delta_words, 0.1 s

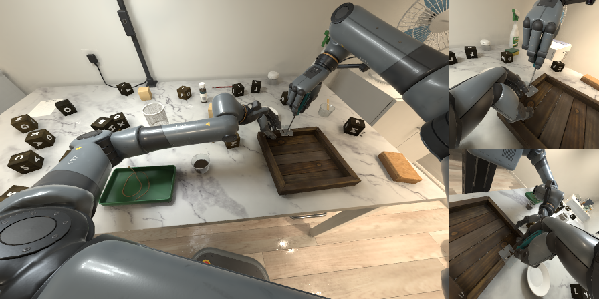R 258 310 450, 1 100 -1, -92 1 -39, 2, tips 25 35 123, 25 61 126, 6 45 119, -14 43 56. L 184 375 408, 66 69 -29, -43 3 -90, 34, tips 17 -22 124, 26 -72 125, 6 -72 124, -15 -72 121. Base. Head 13 50. Camera 440, 0 76 65, 100 0 0

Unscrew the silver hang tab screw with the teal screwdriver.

R up 6 away 1 tipaway 0 close 1t497512496i499486495m500501500r500500500 L down 11 tipnear 2 tipleft 1 open 1t500501500i500500500r500496501 B500500500
